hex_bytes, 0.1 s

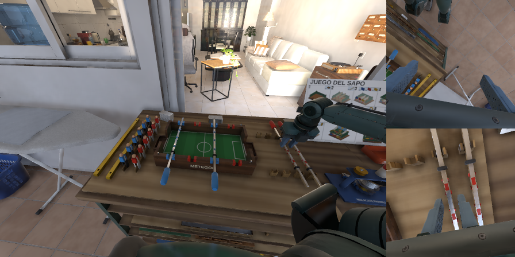R 412 432 441, 3 98 19, 99 0 -11, 26. L -304 90 47, 0 100 0, -93 0 -38, 110. Base. Head -22 38. Camera 484, 0 61 79, 100 0 0

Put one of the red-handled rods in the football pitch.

7F77F5818800800800C39800800800800800800000800800800800800
